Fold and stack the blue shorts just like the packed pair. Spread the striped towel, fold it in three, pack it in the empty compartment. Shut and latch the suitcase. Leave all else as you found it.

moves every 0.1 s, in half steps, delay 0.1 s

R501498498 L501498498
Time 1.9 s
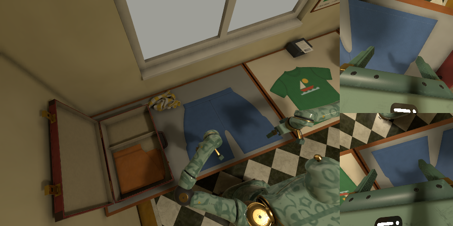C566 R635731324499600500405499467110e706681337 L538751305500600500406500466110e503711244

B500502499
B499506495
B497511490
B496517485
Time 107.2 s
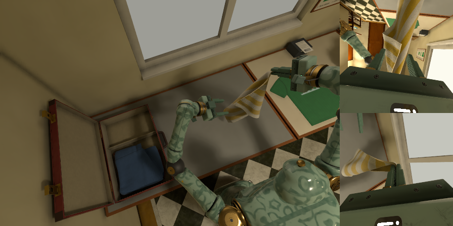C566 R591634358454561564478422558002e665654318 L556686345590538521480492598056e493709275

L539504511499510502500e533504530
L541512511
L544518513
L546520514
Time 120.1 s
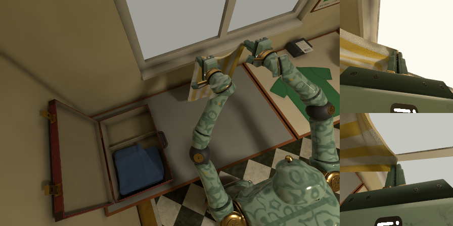C566 R580649413465527590490404525002e652672332 L520648389465526590490404525003e520677285

hold
R499504502 L499508502
R500512506500500500500 L495518507
R498524512497500501500 L493532512498500499500
R497532514 L493540512
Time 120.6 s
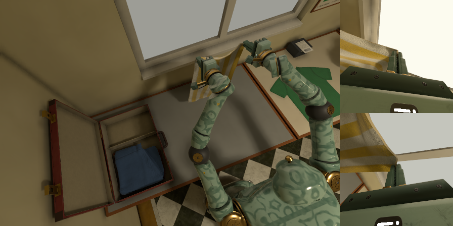C566 R580651414465527590490404525002e652673333 L520651390464527590490404525003e520678286

R498540510498500499500 L494548510498502499500
R500546506496500499500 L495552507496502499500e475524497
R502552501491500496500 L497558501491500496500
R503558497485500494500 L501562496485500494500
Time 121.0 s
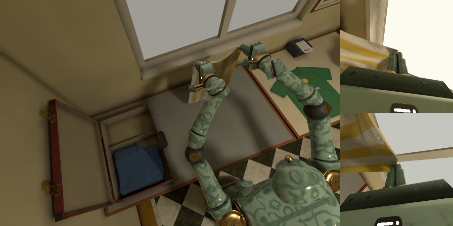C566 R579660416465530589489405528002e653677335 L518662393466530589490404528003e516683286

R505558493483500494500 L503560493483500494500
R504554489483500494500 L504556489483500494500
R506548479485500494500 L507550481485500494500
R512544470485500494500 L511544472485500494500
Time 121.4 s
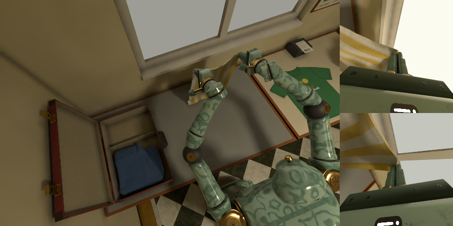C566 R580672415467542585485409539002e655680337 L519675391467541585485409539003e513688287

R517542462487500495500 L514538463487500495500
R520538454487500495500 L517538455487500495500
R522536448487500495500 L518536449487500495500
R522534444487500495500 L519534445487500495500e474502484
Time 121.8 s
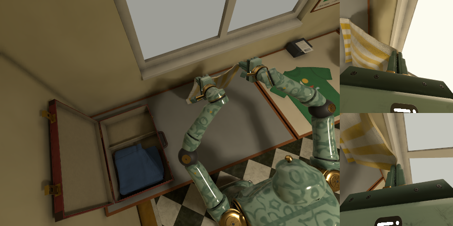C566 R583681407468550581482413547002e661681338 L522684383469550581482413546003e508691285

R522536444487500495500 L521536446487500495500e475500482
R523536447487500495500 L520536448487500495500
R521538450487500495500 L519538452487500495500
R519538452486500492500 L517538455485500494500
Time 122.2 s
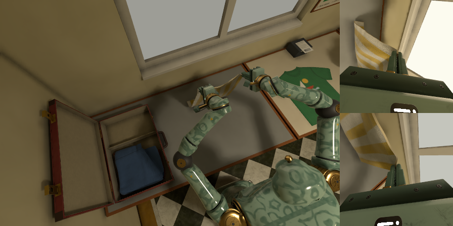C566 R588690395470558576479418554002e669681337 L526692372471557577479418553003e502692281

R518540453486500492500 L517540457485500494500
R517540455487500495500 L517540455485500494500
R519540456487500495500 L517540455485500494500
R519538456485500494500 L517538457485500494500
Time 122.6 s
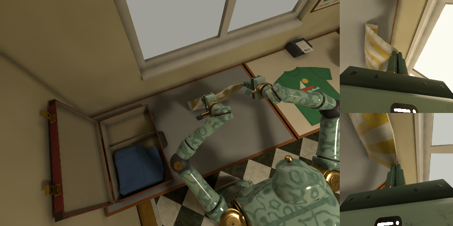C566 R591698386472566570476425561002e674682337 L530701363473566571476425561003e499693278

R518538453485500494500 L517540457487500495500
R517540455487500495500 L517540455487500495500
R519540456487500495500 L517540455485500494500
R519540456487500495500 L517540457485500494500
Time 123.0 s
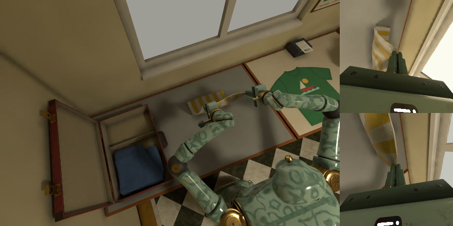C566 R595707376475573563473432568002e678683337 L534709354476573564474431568003e496694275

R517540455485500494500 L517538457487500495500
R517542455485500494500 L517540455487500495500
R517540455488500493500 L517540457485500494500
R517540455488500493500 L517540457484500496500
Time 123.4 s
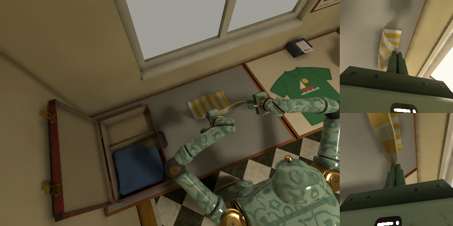C566 R599716367477580556471440574002e681685337 L537718345479579557471439574003e493694273

R519540456485500494500 L517540457486500497500
R519540456487500495500 L517540457487500495500
R517540455487500495500 L517540457485500494500
R517542455487500495500 L515540456487500495500
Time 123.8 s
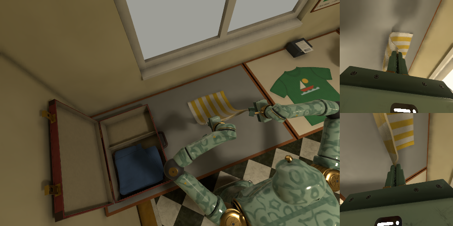C566 R602725358481585549469448579002e683688337 L541727336481585549469448579003e492694271

R519542456487500495500 L517540457487500495500
R519540456487500495500 L517540457487500495500
R517540455485500494500 L517540457487500495500
R517540455485500494500 L517540457485500494500
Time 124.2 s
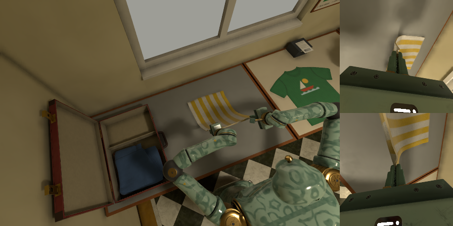C566 R606734349483590540467456584002e685691338 L544736327484590541468456584003e491696270

R517542457488500493500 L517540457485500494500
R517542457488500493500 L517540457487500495500
R517542457487500495500 L516540459487500495500e496520500
R518542458487500495500e502530505 L516540459487500495500e497524503
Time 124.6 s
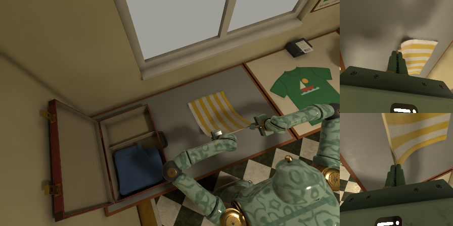C566 R609743340488594532465466587002e686695339 L547744318488594532466465587003e490698269

R518542458485500494500 L517542457485500494500
R517542457485500494500 L516542459485500494500
R517542457485500494500 L516540459485500494500
R517542457485500494500 L517542457485500494500
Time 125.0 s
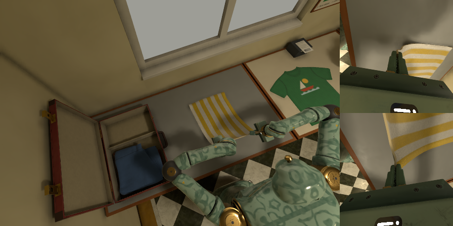C566 R613753331491597522464476590002e686701340 L551754310491597523465476590003e489702270

R517542457483500494500 L516542459485500494500
R516542459483500494500 L516542459485500494500
R516542459485500494500 L516542459485500494500
R516542459485500494500 L516542459485500494500
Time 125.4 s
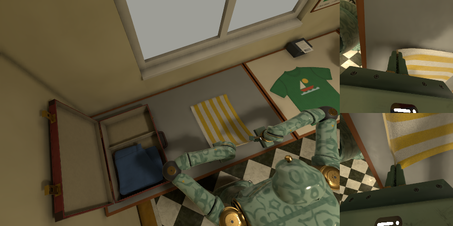C566 R616762322495599511463488592002e686707341 L554763301495599512464487592003e489707270

R515540461487500495500 L514538463485500494500
R514536465487500495500 L512534468487500495500
R510528474491500496500 L510528474491500496500
R507518481493500497500 L508520479493500497500
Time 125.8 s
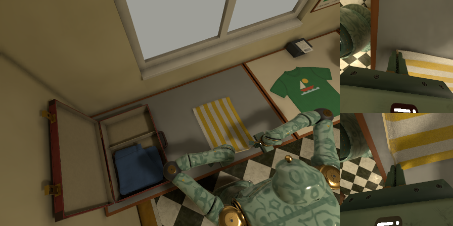C566 R619770315499600502463498593002e686713341 L557771294499600503464497593003e489713271

R504510489
L501502496
hold
hold
R499490508502500501500 L497490507502500501500
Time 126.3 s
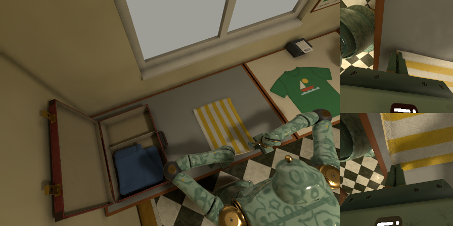C566 R620772313500600499463501593002e686715341 L558773292500600500464500593003e489715271

R496480516506500502500 L494478515506500502500
R491468524509500504500 L491468524509500504500
R488460532513500505500 L488460530511500504500
R485452539515500506500 L486454537513500505500
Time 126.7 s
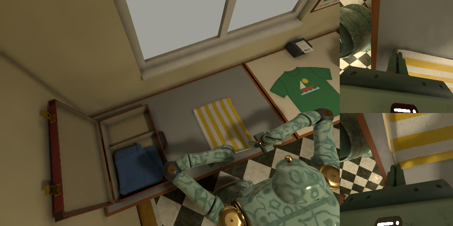C566 R619769316498600503463496593002e686713341 L557769295499600504464496593003e489712271

R483448543515500506500 L484448541515500506500e501474498
R483448545518500505500 L483446543517500506500e501476498
R483448545518502505500 L483448543517500506500e501470496
R481446544517500506500 L483448543517500506500e501468496
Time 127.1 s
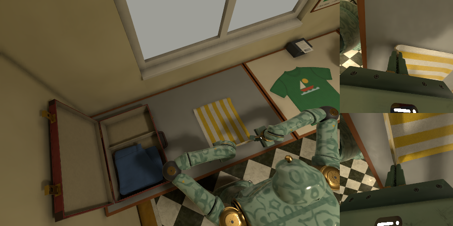C566 R615758325494599514464485592002e686705340 L553759304495599515464485592003e489706270

R483446545517500506500 L483446543517500506500
R483446545517500506500 L483446545517500506500
R482446547519500507500 L483446545517500506500
R482446547519500507500 L483446543517500506500
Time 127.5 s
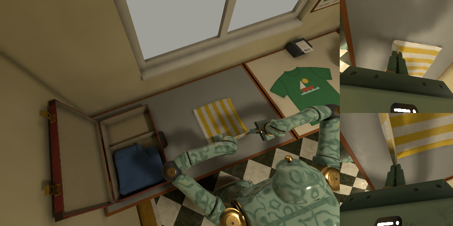C566 R611747335490596526465473590002e686698339 L549748313490596526465473590003e489699269

R483446545517500506500 L483446543517500506500
R481446544517500506500 L483448545517500506500
R481446544517500506500 L483448545517500506500
R482446547517500506500 L481446544517500506500
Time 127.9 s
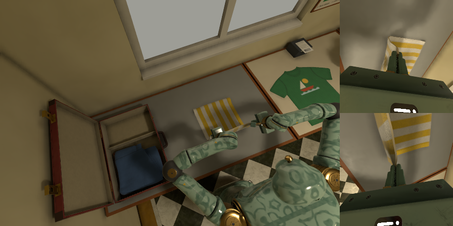C566 R608736345486592537466460585002e685692338 L546737323486592536467461586003e490695269

R482446547517500506500 L481446544517500506500
R481446544517500506500 L483446545517500506500
R481446544517500506500 L485446545517500506500
R483446545517500506500 L483446543517500506500e508496507
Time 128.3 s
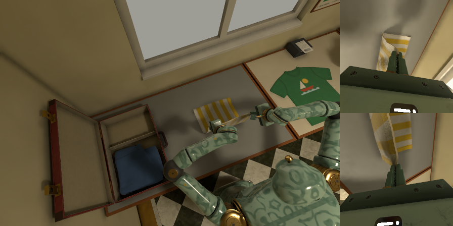C566 R604724355482586547469449580002e684687337 L542726333482587547469450581003e492692270

R483446545517500506500 L483448543517500506500e507502509
R481446544515500506500 L483448545517500506500
R480446546517500506500 L483446545517500506500
R483444545516500508500 L483446543519500507500
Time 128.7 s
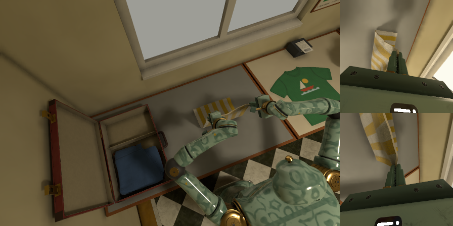C566 R600713364479580556471440574002e682683336 L538714342478580556471440575003e494691272

R483444545517500506500 L483444543519500507500
R483444545519500507500 L483446543519500507500
R481444544521500508500 L483444545521500506500
R481444544521500508500 L483444543521500506500
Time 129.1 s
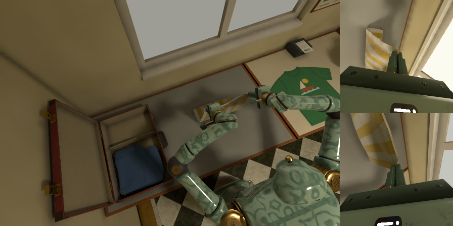C566 R596701374475572565474430567002e679680336 L534703352475572565474430567003e496690274

R483442545521500508500 L483444543521500508500
R483442543522500509500 L483444543522500509500
R482442542522498509500 L485444544522500509500
R482442542521500508500 L484444541521500508500
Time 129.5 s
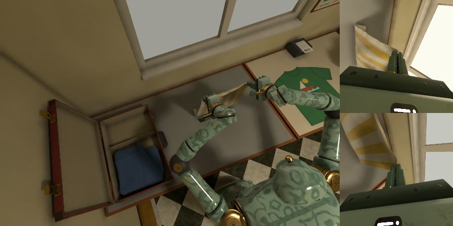C566 R592690384471560575478420556002e676678335 L530692362471560575478420556003e499690276

R483442545520500510500 L484444541521500508500
R483442543520500510500 L484442541522500509500
R484442541522500509500 L484442541522500509500
R482440540522500509500 L485440539522500509500
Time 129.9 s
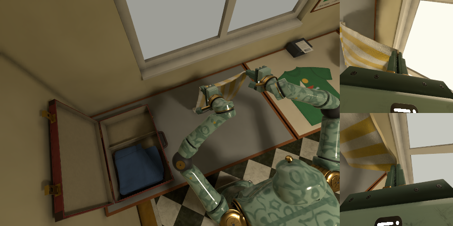C566 R588678394468547582483412544002e672677335 L527680371468547582483412544003e502689279

R482436540522500509500 L486438537523500507500
R484430537524500509500e481490495 L488432536524500509500
R486426535526500510500e484486492 L487426534528500511500
R486432535528500511500e483488494 L487430534528500511500
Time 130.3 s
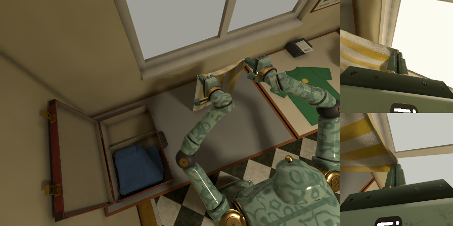C566 R585664403466532589489405529002e666676335 L523667380465532588488405530003e506688282

R483442538528498511500e480492497 L486442535528500511500
R481464544522498509500e474500501 L485464544524500509500
R481484550519500507500e471506502 L482484551519500507500
R480494552515500506500 L480494552515502506500
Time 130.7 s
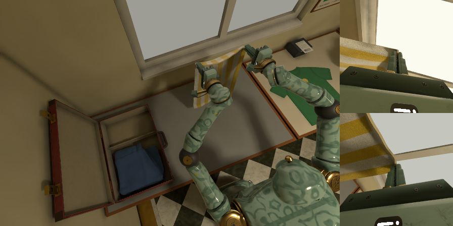C566 R581653411464513592495401512002e661674334 L520656388464513592496401512003e510686284

R479496550511500504500 L481496550512502502500
R482496540509500504500 L483496543510500502500
R488498530507500503500 L490498531507500503500
R496498516 L496498516
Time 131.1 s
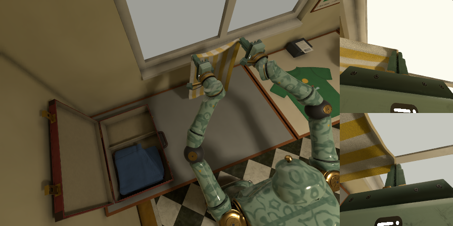C566 R577652422464504593498400504002e653677335 L516655399464504593498400504003e516687288

hold
hold
hold
hold
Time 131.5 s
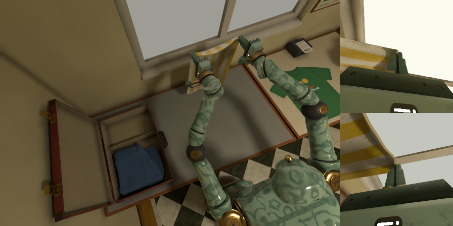C566 R576652424464502593499400502002e651678335 L515655401464502593499400502003e517687289

R501498498502500501500
R501498498
hold
hold
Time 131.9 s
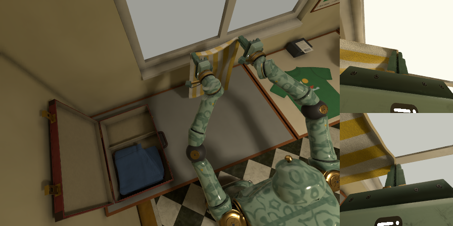C566 R576652424464502593499400502002e651678335 L515655401464503593499400502003e517687289

hold
hold
hold
hold
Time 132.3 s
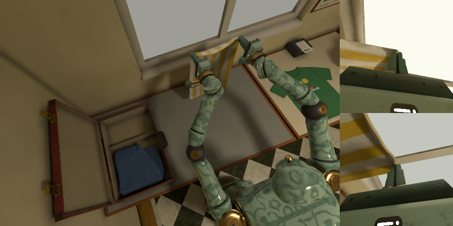C566 R576652425464502593499400502002e651678335 L515655401464503593499400502003e517687289

hold
hold
hold
hold
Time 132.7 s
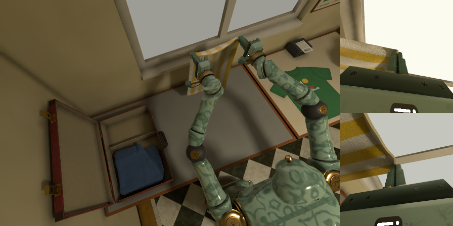C566 R576652425464502593499400502002e651678335 L515655401464503593499400502003e517687289

hold
hold
hold
hold
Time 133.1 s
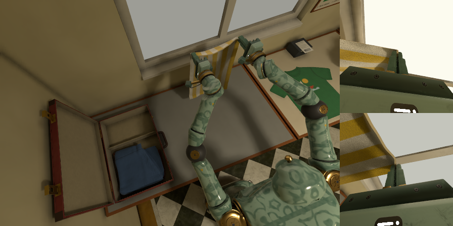C566 R576652425464502593499400502002e651678335 L515655401464503593499400502003e517687289

hold
hold
hold
hold
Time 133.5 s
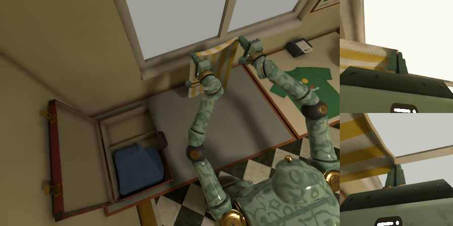C566 R576652425464502593499400502002e651678335 L515655401464503593499400502003e517687289

hold
hold
hold
hold
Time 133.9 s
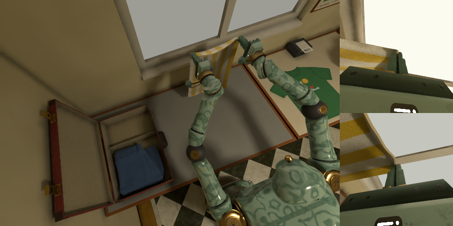C566 R576652425464502593499400502002e651678335 L515655401464503593499400502003e517687289

hold
hold
hold
hold
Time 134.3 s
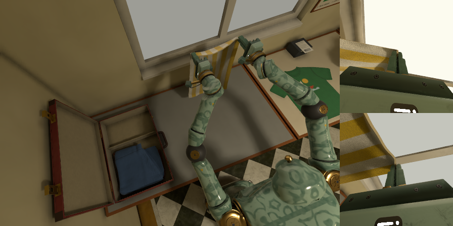C566 R576652425464502593499400502002e651678335 L515655401464503593499400502003e517687289

hold
hold
hold
hold
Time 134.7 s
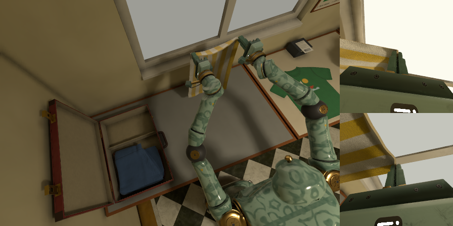C566 R576652425464502593499400502002e651678335 L515655401464503593499400502003e517687289

hold
hold
hold
hold
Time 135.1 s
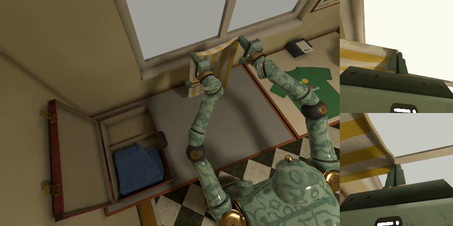C566 R576652425464502593499400502002e651678335 L515655401464503593499400502003e517687289

hold
hold
hold
hold
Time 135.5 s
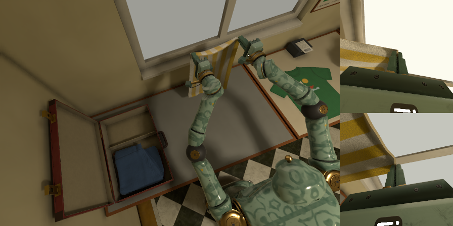C566 R576652425464502593499400502002e651678335 L515655401464503593499400502003e517687289

hold
hold
hold
hold
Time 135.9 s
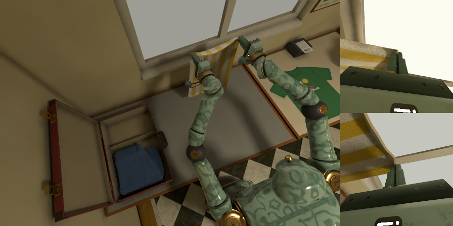C566 R576652425464502593499400502002e651678335 L515655401464503593499400502003e517687289

hold
hold
hold
hold
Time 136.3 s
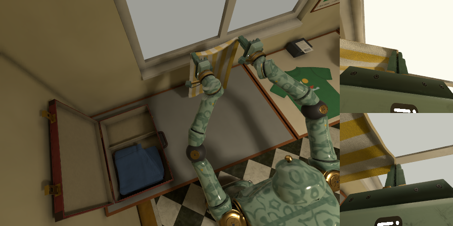C566 R576652425464502593499400502002e651678335 L515655401464503593499400502003e517687289

hold
hold
hold
R496504511 L496504509
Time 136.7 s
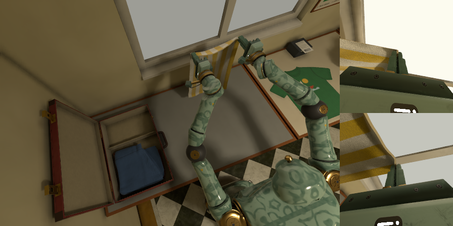C566 R576652425464502593499400502002e651678335 L515655401464503593499400502003e517687289

R491512524 L491512522
R485526533 L488522532
R484532535501500503500 L487528534
R487538527e473518503 L492534527
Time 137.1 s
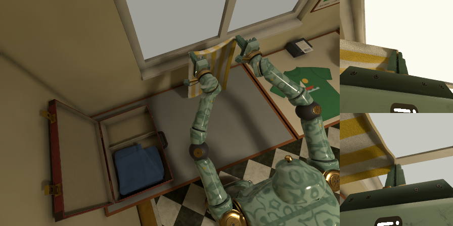C566 R574656430464502593499400502002e646681335 L513659407464503593499400503003e521688290

R494542517e497510501 L496540516
R503550497498500499500 L503548497499500497500
R511554478493500497500 L507550477495500496500
R515544461489500496500 L513538460491500496500
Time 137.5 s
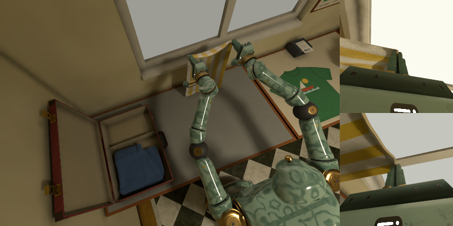C566 R573666432464503593499400503002e645684336 L512668409464504593498400504003e521692292

R519528450487500495500 L518524449487500495500e453508477
R525516441485500494500 L523512440485500494500
R526512437483500494500 L525508437485500494500
R525512437481500493500 L525508437481500493500
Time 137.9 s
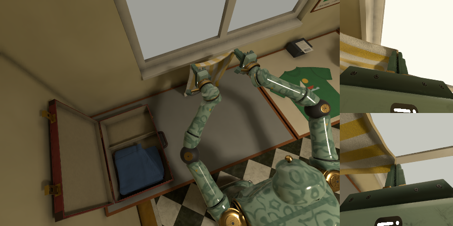C566 R577673422464513592496401512002e657682338 L516674398464514592495401512003e511696287

R524512438480500490500 L524512438479500492500
R524510445480500490500 L522510442479500492500
R521510450481500493500 L519508450481500495500
R516508459485500494500 L516506459485500494500
